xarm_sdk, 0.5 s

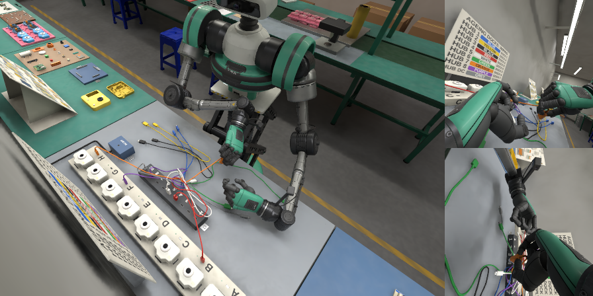R 380 138 106, 54 -36 -76, 67 73 13, 0, tips 17 34 107, 19 53 110, 6 45 63, -10 42 56, -22 42 51. L 427 207 106, -44 -88 -21, -72 48 -50, 15, tips 17 -26 106, 17 -68 108, 6 -43 74, -10 -40 66, -21 -39 59. Base. Camera 860 415 796, -58 -34 -74, -56 83 6
right.set_servo_cartesian([380.5, 138.3, 105.9, 170.1, 39.4, 131.3])
right.set_gripper_position(0)
right.move_thumb(17.0, 34.1, 107.3)
right.move_index(19.1, 52.8, 109.7)
right.move_middle(6.3, 44.9, 62.5)
right.move_ring(-10.1, 42.1, 56.0)
right.move_little(-21.9, 41.6, 50.6)
left.set_servo_cartesian([427.5, 206.7, 106.4, -112.5, -57.5, 172.6])
left.set_gripper_position(129)
left.move_thumb(17.1, -26.0, 106.5)
left.move_index(17.3, -67.8, 107.6)
left.move_middle(6.4, -43.4, 74.0)
left.move_ring(-10.2, -40.4, 66.0)
left.move_little(-21.2, -39.2, 59.2)
base.move(0.0, 0.0, 0.0)

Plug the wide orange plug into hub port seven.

right.set_servo_cartesian([352.5, 96.4, 105.1, 170.2, 39.4, 131.3])
right.set_gripper_position(5)
right.move_thumb(20.1, 56.2, 92.1)
right.move_index(24.0, 30.7, 90.8)
right.move_middle(6.3, 44.8, 62.4)
right.move_ring(-10.6, 41.6, 56.7)
right.move_little(-21.1, 40.8, 51.2)
left.set_servo_cartesian([427.4, 206.6, 106.5, -112.5, -57.5, 172.6])
left.set_gripper_position(133)
left.move_thumb(17.1, -25.9, 105.9)
left.move_index(16.7, -68.1, 108.2)
left.move_middle(5.7, -43.3, 74.7)
left.move_ring(-10.3, -40.7, 65.2)
left.move_little(-20.8, -39.3, 59.3)
base.move(0.2, 0.0, 0.0)
